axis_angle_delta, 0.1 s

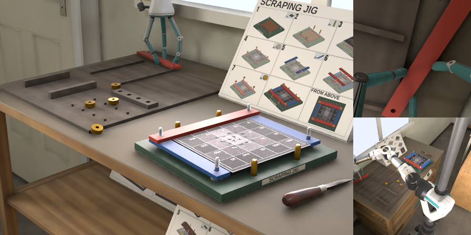R 194 -851 22, -6 1 -100, -4 -100 -1, 56, tips 0 -15 201, 37 25 201, -37 24 200. Base. Camera -1395 -18 508, 82 -45 -36, -49 -87 0

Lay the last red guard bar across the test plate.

position: 0.0 0.0 -0.1; rotation: 0.52 0.85 -0.02 0.1; gripper: 4.1; thumb: 0.0 1.6 -0.5; index: -0.3 -1.5 -0.1; middle: 0.3 -1.4 -0.1
base: 0.0 0.0 0.0
